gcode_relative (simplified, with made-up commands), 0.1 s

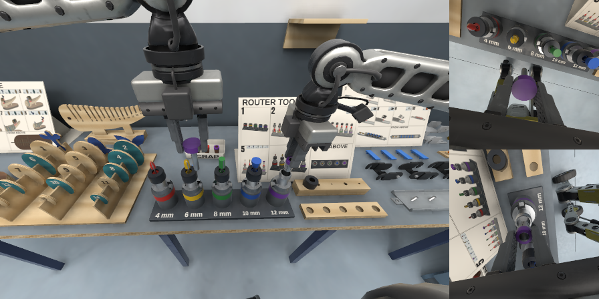R 347 -238 200, 0 0 -100, -99 16 0, 23. L 345 -4 287, 0 0 -100, -14 -99 0, 33. Base. Camera 122 -18 463, 73 -16 -66, -21 -98 0

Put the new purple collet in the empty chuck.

T1 G91 G1 X-0.1 Y-0.7 Z-8.2 A0.0 B0.0 C0.0 S0.0
T2 G91 G1 X0.0 Y0.0 Z0.0 A0.0 B0.0 C0.0 S22.9
